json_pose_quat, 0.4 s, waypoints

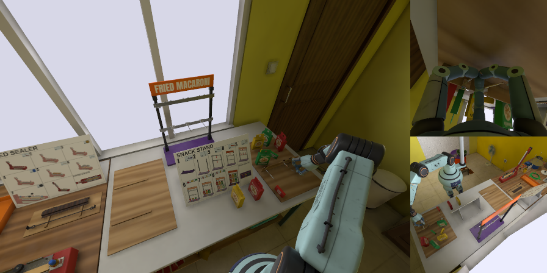R 389 -564 810, 41 0 -91, 0 100 0, 1, tips 0 -9 132, 7 5 131, -6 5 131. Base. Camera 47 180 1578, 70 -26 -66, -35 -94 0
{"arm": {"position": [0.389, -0.564, 0.810], "rotation": [0.207, -0.002, 0.978, 0.000], "gripper": 0.001, "thumb": [0.000, -0.009, 0.132], "index": [0.007, 0.005, 0.131], "middle": [-0.006, 0.005, 0.131]}, "base": [0.000, 0.000, 0.000]}

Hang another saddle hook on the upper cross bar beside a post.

{"arm": {"position": [0.389, -0.564, 0.811], "rotation": [0.238, -0.003, 0.971, 0.001], "gripper": 0.000, "thumb": [0.000, -0.002, 0.128], "index": [0.001, 0.000, 0.126], "middle": [0.000, 0.000, 0.126]}}
